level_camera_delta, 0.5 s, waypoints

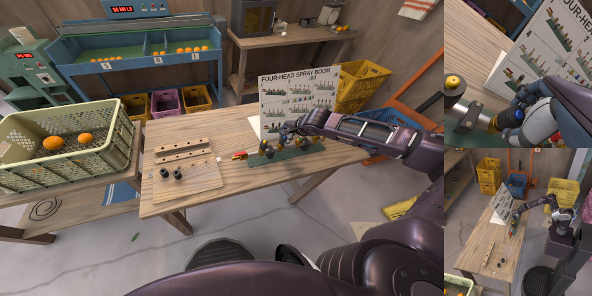R 259 464 410, 1 100 -1, -1 1 100, 33, tips 12 16 104, 20 62 105, 5 62 106, -8 33 52, -18 33 46. Base. Head -9 52. Camera 568, 0 79 61, 100 0 0

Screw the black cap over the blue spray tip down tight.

R500500500500405501503t500499500i500501500m500502500r500500503l500499502 B500500500
